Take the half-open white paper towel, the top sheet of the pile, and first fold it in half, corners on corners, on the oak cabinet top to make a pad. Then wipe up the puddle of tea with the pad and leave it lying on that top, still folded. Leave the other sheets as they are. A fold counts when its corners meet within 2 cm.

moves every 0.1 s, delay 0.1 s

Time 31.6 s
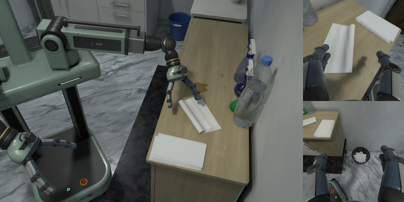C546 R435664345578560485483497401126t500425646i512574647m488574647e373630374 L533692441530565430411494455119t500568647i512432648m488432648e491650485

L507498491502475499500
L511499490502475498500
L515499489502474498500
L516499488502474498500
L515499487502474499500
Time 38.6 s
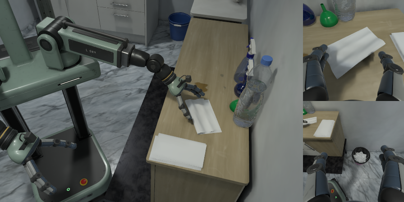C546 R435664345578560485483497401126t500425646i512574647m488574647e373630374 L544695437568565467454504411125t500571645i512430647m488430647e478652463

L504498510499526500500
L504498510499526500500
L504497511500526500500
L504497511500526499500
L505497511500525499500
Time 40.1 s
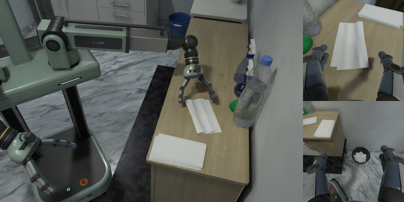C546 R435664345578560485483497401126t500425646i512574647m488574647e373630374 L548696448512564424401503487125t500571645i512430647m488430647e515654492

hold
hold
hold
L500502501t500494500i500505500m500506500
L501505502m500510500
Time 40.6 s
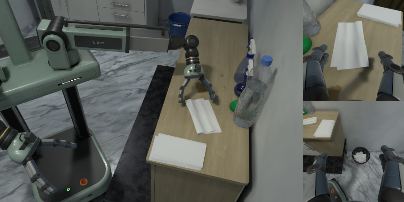C546 R435664345578560485483497401126t500425646i512574647m488574647e373630374 L548696448511564424401503488124t500571645i512430647m488430647e516654493

L501507504t500495500i500505500m500504500
L501508504t500497500i500505500m500504500
L500508503i500504500
L500509502t500498500i500503500
L500509500t500501500i500501500m500500499
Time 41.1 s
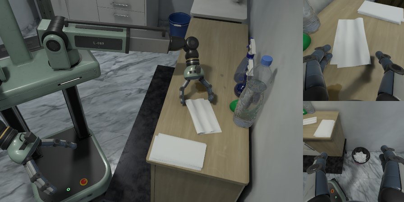C546 R435664345578560485483497401126t500425646i512574647m488574647e373630374 L548699449511564424401503488108t500564646i512438647m488439647e517656494

L500509500t500496501i500504500m500504500
Lt500498500i500501500m500501500
L499503500t500495501i500503501m500503501
L499502500501499501500t500500499i500499500m500499500
Lm500499500
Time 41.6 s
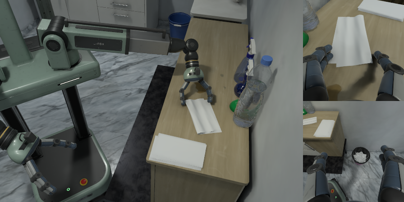C546 R435664345578560485483497401126t500425646i512574647m488574647e373630374 L548701450511564424401504488103t500560646i512441647m488440647e517659494

hold
Lt500501500
L500501500500500501500t500495500i500504500m500505500
L502501500
L503501500t500495500i500505500
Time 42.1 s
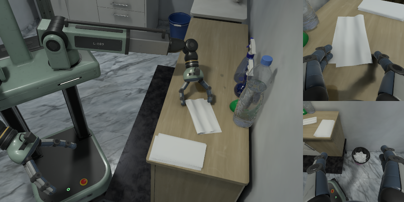C546 R435664345578560485483497401126t500425646i512574647m488574647e373630374 L548701449512564424401504488101t500559645i512442647m488440646e516659494

L504501501i500505500m500506500
L504501501t500498500i500505500m500507501
L505501501500500500500m500507501
L505501501t500499501m500505501
Lt500491501i500508500m500510501
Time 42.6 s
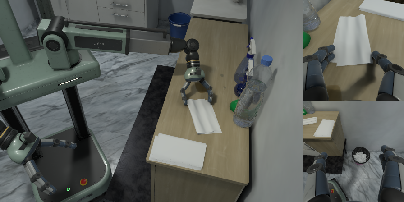C546 R435664345578560485483497401126t500425646i512574647m488574647e373630374 L550701450512564424401505489091t500555645i512448647m488446646e518659494

Lt500482500i500515500m500515500
Lt500481499i500515500m500516500
Lt500505499i500494500m500501500
Lm500496500
hold
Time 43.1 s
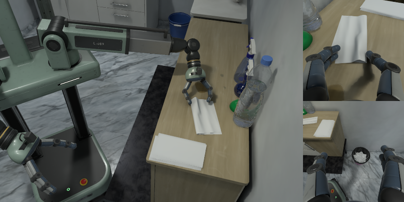C546 R435664345578560485483497401126t500425646i512574647m488574647e373630374 L551701450512564424401505488072t500544646i512457647m488453646e519659495

Lm500495501
Lt500493500i500504500m500504501
L503500500501500499500m500505500
L505500500501500496500t500494500
L504498500502500492500i500505500m500505500
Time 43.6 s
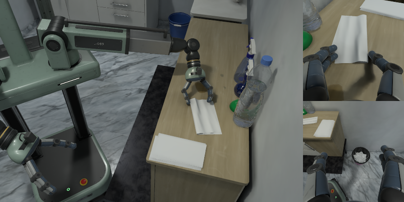C546 R435664345578560485483497401126t500425646i512574647m488574647e373630374 L551701450513564424401506488075t500545645i512453647m488454647e518659495

L502496500503500487500m500504500
L501494500504500483500t500499500i500504500
L500493500505500482500t500497500m500503500
L500495500504500486500t500488499i500508499m500509499
Lt500482498i500512499m500513499
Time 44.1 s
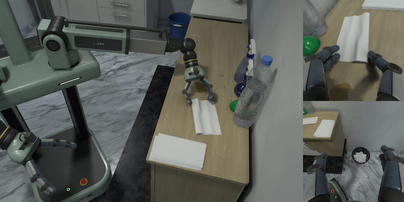C546 R435664345578560485483497401126t500425646i512574647m488574647e373630374 L552700450524564427404524489068t500543645i512458647m488459646e513658494

Lt500502500i500499500m500498500
hold
hold
hold
L500484499t500507500i500495500m500495500
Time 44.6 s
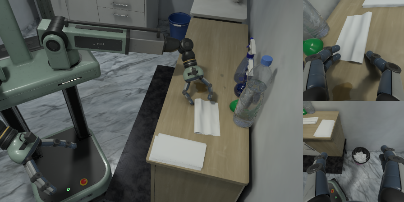C546 R435664345578560485483497401126t500425646i512574647m488574647e373630374 L552700450527564428405529490064t500541645i512459647m488460646e511657493

L499471499500499500500t500521500i500484500m500484500
L498470496499492501500t500530499i500473500m500473500
L496480493497485502500t500522500i500479500
L495491490496479502500i500485499m500486500
L494496488496476503500t500503500
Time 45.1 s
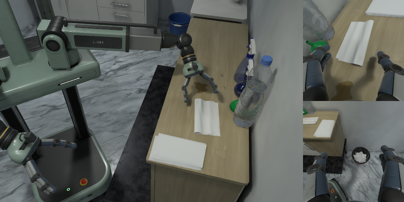C546 R435664345578560485483497401126t500425646i512574647m488574647e373630374 L552692449533563430406528481119t500570645i512434647m488434647e508651492

L494498487497475503500t500502500m500498500
L494498487497475503500t500501500
L494499487496475503500
L494499487496474503500
L494499488496474503500
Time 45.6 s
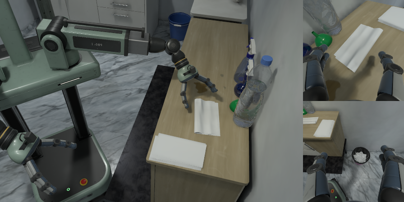C546 R435664345578560485483497401126t500425646i512574647m488574647e373630374 L551692445552562441416522450124t500572645i512430647m488430647e495651483

L494498487497474503500
L494498487497475502500
L495498487496475502500
L495498487496475502500
L495497487496474503500
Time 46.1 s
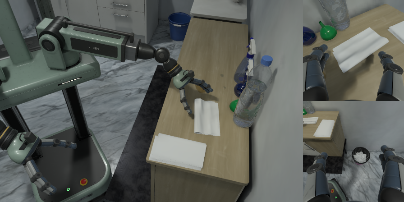C546 R435664345578560485483497401126t500425646i512574647m488574647e373630374 L549692441567562458437516424124t500572645i512430647m488430647e484651472

L495497486496474503500
L495497486496474503500
L496498487496474503500
L496499487496475503500
L496504488497476502500
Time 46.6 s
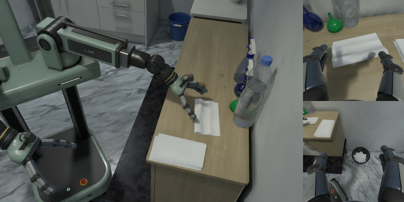C546 R435664345578560485483497401126t500425646i512574647m488574647e373630374 L547691436574563479466510407124t500572645i512430647m488430647e479650459

L497508489497479502500
L498508493498485501500
L499505496
hold
hold
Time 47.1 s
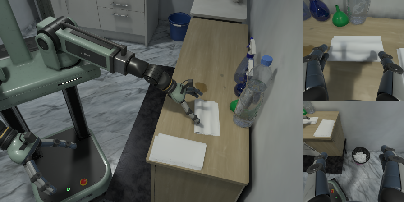C546 R435664345578560485483497401126t500425646i512574647m488574647e373630374 L547694433576565494487506401124t500572645i512430647m488430647e478651448

hold
hold
L498502498499499500500
L496506497
L495509496
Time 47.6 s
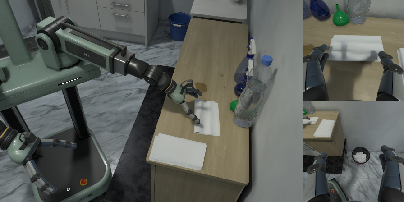C546 R435664345578560485483497401126t500425646i512574647m488574647e373630374 L546694433576565495488506401124t500572645i512430647m488430647e478652447

L496511496
L498512497
L500513498500502500500
L502510499500505500500
L504508500500507500500
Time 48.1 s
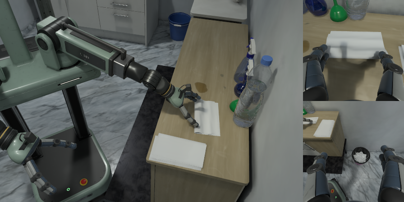C546 R435664345578560485483497401126t500425646i512574647m488574647e373630374 L545699432576564494488505401124t500572645i512430647m488430647e477655446

L503507500
L502507500
L500508500
L500508500
hold
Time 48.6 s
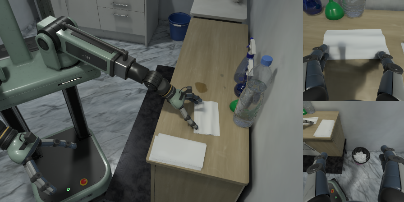C546 R435664345578560485483497401126t500425646i512574647m488574647e373630374 L546702431576564490482505402125t500572645i512430647m488430647e478658448

hold
hold
L500495500t500499500
L501485500
L507480499
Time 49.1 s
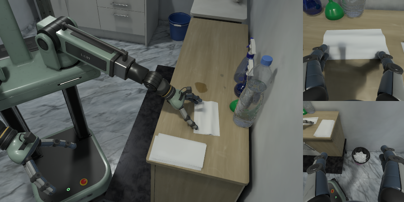C546 R435664345578560485483497401126t500425646i512574647m488574647e373630374 L546702431576564490482506402124t500571645i512430647m488430647e478658448

L515478498
L523485496500499501500
L529492495t500501500
L532496494
L532499495501499501500
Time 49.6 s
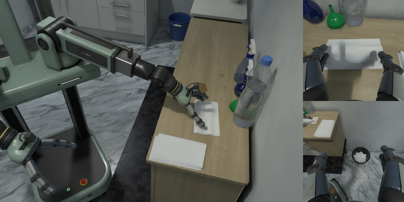C546 R435664345578560485483497401126t500425646i512574647m488574647e373630374 L553696430575565490483505402124t500571645i512430647m488430647e484653447

L529504495
L524509495
L515514497
L508515498
L503515500
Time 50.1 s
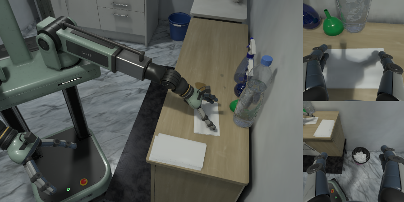C546 R435664345578560485483497401126t500425646i512574647m488574647e373630374 L563699429575566491483506402124t500572645i512430647m488430647e494655444

L500514500
L500510502500498500500
L499505504500497500500
L499505506500495500500t500499500
L499505508500494501500
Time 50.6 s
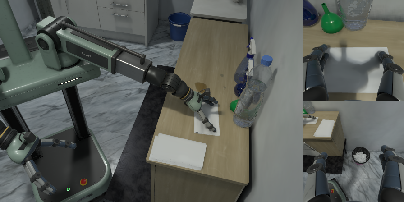C546 R435664345578560485483497401126t500425646i512574647m488574647e373630374 L563702429575565492485506401125t500573645i512430647m488430647e495658444

L499505509500493501500m500499500
L500505510500493501500t500497501
L500505510500493501500
L500505510500493501500t500496502
L500505510500493501500m500498499
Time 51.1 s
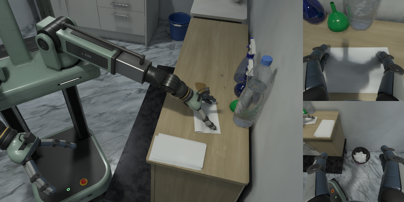C546 R435664345578560485483497401126t500425646i512574647m488574647e373630374 L563702432576565498493506400126t500573644i512430647m488431647e495658443

L500505510500493501500t500495502m500497499
L500505510500494501500
L500505510500494501500t500494502
L500505510500494500500
L500505509500494500500t500494502m500497499
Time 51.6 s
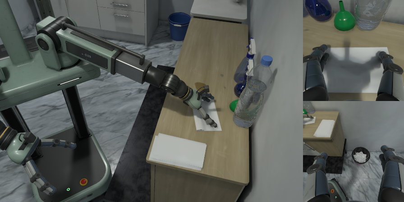C546 R435664345578560485483497401126t500425646i512574647m488574647e373630374 L563702435576565504500506400125t500572645i512430647m488431647e495658443

L500505509500494501500
L500505508500495501500
L500505508501495501500m500498500
L500505508501496501500t500495501
L500505508501496501500
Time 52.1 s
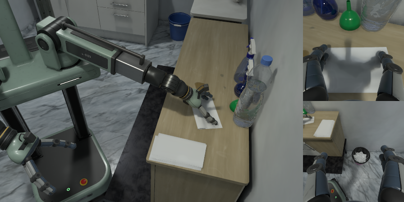C546 R435664345578560485483497401126t500425646i512574647m488574647e373630374 L563702438575565508506505400125t500572646i512430647m488429646e495658443

L500505508501496501500
L500505508501496501500
L500505507500496501500m500499500
L500505507500496501500t500494502
L500505507500496500500
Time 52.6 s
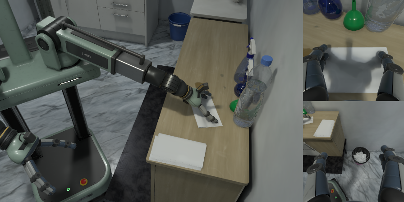C546 R435664345578560485483497401126t500425646i512574647m488574647e373630374 L563702440575565511510505401124t500571645i512430647m488429647e495658443

L500505507t500495502
L500505507501497500500
L500505507501497501500m500500499
L500505507501496501500
L501505507
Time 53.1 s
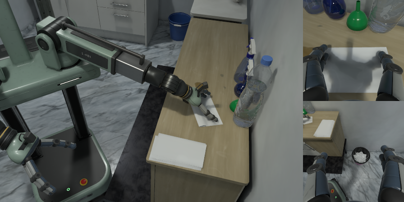C546 R435664345578560485483497401126t500425646i512574647m488574647e373630374 L563702442575565514513506401125t500571646i512430647m488430646e494658444

L501505507501496501500
L500505507m500500501
L500505507501497501500
L500505507501497501500
L500505507500497501500
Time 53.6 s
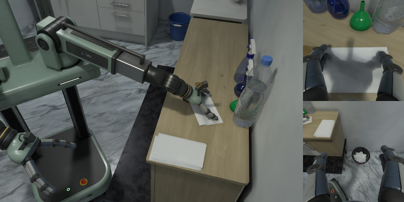C546 R435664344578560485483497401126t500425646i512574647m488574647e373630374 L562702444574565516517506402124t500571646i512430647m488430647e495658444

hold
hold
L501505503m500499500
Lt500495501
hold
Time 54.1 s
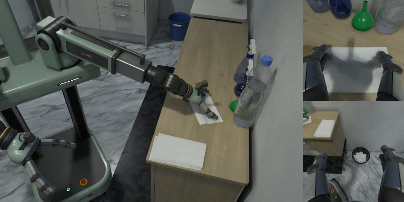C546 R435664344578560485483497401126t500425646i512574647m488574647e373630374 L562702445574565517518506402124t500571646i512430647m488430647e495658444

hold
L500505504500498501500
L500505505
L500505506500497500500
L500505507m500499499
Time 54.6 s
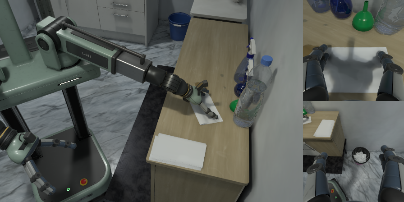C546 R435664344578560485483497401126t500425646i512574647m488574647e373630374 L562702445574565518519506402124t500571645i512430647m488430647e495658444

L500505507500497500500
L500505507500497501500
L500505507t500496501
L500505508500497501500
L500505508m500498500
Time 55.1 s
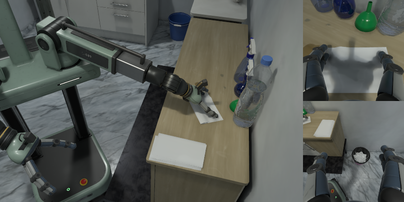C546 R435664344578560485483497401126t500425646i512574647m488574647e373630374 L562702447573565520522506403124t500571645i512430647m488431646e495658445

L500505508500497501500t500496502
L500505507m500497500
L500505507500497501500
L501505507
L500505508m500497499
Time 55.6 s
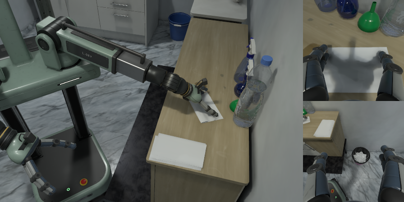C546 R435664344578560485483497401126t500425646i512574647m488574647e373630374 L562702449573565522524506403124t500572646i512430647m488431647e495658445

L500505508500498500500
L500505508
L500505507500498500500
L500505507t500495501m500496499
L499505507
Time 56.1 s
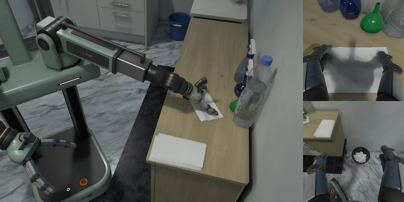C546 R435664344578560485483497401126t500425646i512574647m488574647e373630374 L562702450573565523526506403124t500571646i512430647m488431647e495658446

L499505507500499501500
L499505507
L499505507t500496501
L499505508m500496498
L499505508
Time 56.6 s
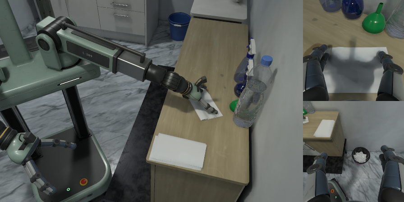C546 R435664344578560485483497401126t500425646i512574647m488574647e373630374 L562702452573565523526506404124t500571645i512430647m488430647e495658447

L499505508
L499505507
L499505507
L499504507
L499504507m500497500
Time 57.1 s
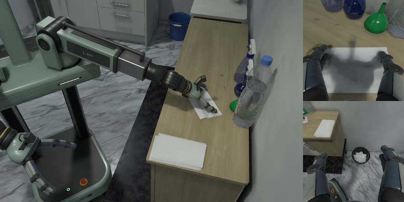C546 R435664344578560485483497401126t500425646i512574647m488574647e373630374 L562702454573565523526505404125t500571645i512430647m488430646e495658449

L499505507
L500505507
L500505507
L500505507
L500505507
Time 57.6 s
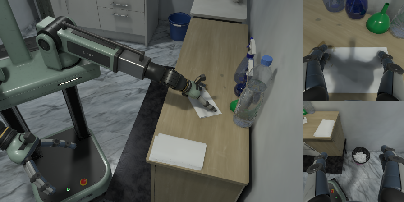C546 R435664344578560485483497401126t500425646i512574647m488574647e373630374 L561702455572565524526506404124t500571645i512430647m488430647e494658450

L500505507t500495502
L501505507
L501505507
L501505507t500495502
L501505507
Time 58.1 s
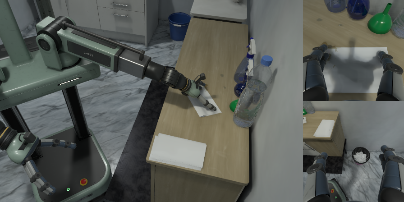C546 R435664344578560485483497401126t500425646i512574647m488574647e373630374 L561702457572565523526506404125t500571645i512430647m488429647e494658451

L501505507m500498499
L502505507
L502505507
L502505507
L502505507
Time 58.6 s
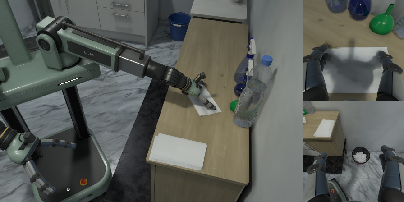C546 R435664344578560485483497401126t500425646i512574647m488574647e373630374 L562702458572565523526505404125t500571646i512430647m488430646e494658452

L502505507
L501505507
L501505507
L501505507
hold
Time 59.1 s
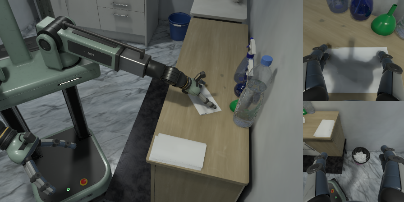C546 R435664344578560485483497401126t500425646i512574647m488574647e373630374 L562702460572565523526505404125t500572646i512430647m488430646e494658453

hold
Lt500495501
hold
hold
L501505504m500498500
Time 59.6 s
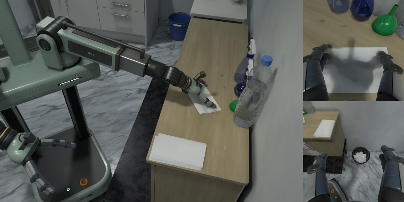C546 R435664344578560485483497401126t500425646i512574647m488574647e373630374 L562702460572565524526505404124t500571645i512430647m488430646e495658454

L501505505
L502505507
L502505507
L502505507
L502505507t500495502
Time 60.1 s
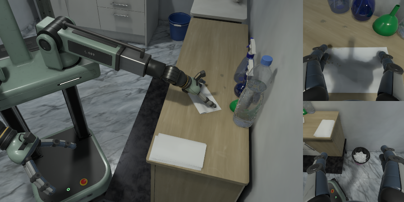C546 R435664344578560485483497401126t500425646i512574647m488574647e373630374 L562702461572565524526506404125t500571645i512430647m488430647e495658455

L502505507
L502505507
L502505507
L502505507
L501505507
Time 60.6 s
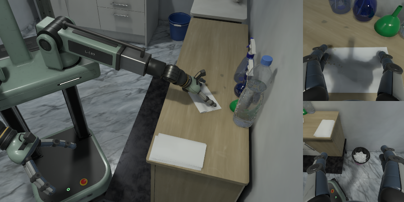C546 R435664344578560485483497401126t500425646i512574647m488574647e373630374 L562702463572565524526506404125t500571646i512430647m488430647e495658456

L501505507
L501505507
L502505507m500498499
L502505507
L502505507
